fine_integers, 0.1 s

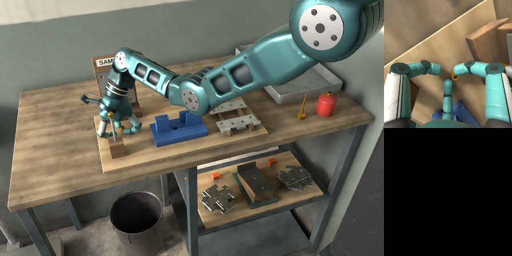R 597 176 15, 16 -4 -99, 24 -97 8, 26, tips 0 -21 137, 18 10 136, -19 11 137. Base. Camera -194 428 698, 64 -42 -64, -56 -83 -2
59695,17634,1478,30464,3786,2318,2551,0,-2093,13660,1792,1035,13637,-1866,1077,13658,0,0,0

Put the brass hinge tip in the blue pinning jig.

59388,17446,1467,30516,3791,2205,2587,0,-2112,13665,1828,1024,13632,-1887,1101,13654,-1,0,3
